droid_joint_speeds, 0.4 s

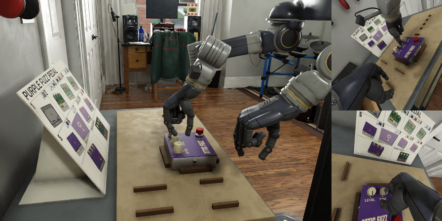R joints 4 79 -80 81 50 -100 104, 510 31 100, -12 17 -98, 84 -50 -19, 13, tips 15 26 124, 16 63 124, 7 43 74, -10 40 66, -21 39 59. L joints 83 68 -81 128 67 -73 16, 396 226 132, 3 -1 -100, -91 42 -3, 16, tips 15 -25 124, 15 -69 126, 6 -43 74, -10 -40 66, -21 -39 59. Torso joints 481. Base. Camera 669 681 405, -16 -93 -34, -99 17 1

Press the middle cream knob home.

[0.01, 0.02, -0.05, 0.00, 0.03, 0.04, 0.02, 0.81, 0.000, 0.000, 0.000, -0.003, 0.014, 0.002, 0.000, 0.000, 0.000, 0.000, 0.000, 0.000, 0.000, 0.000, 0.000, -0.01, 0.01, 0.02, -0.01, 0.02, -0.01, 0.00, 0.83, 0.000, 0.000, 0.000, 0.000, 0.000, 0.000, 0.000, 0.000, 0.000, 0.000, 0.000, 0.000, 0.000, 0.000, 0.000, -0.005, 0.000, 0.000, 0.000]
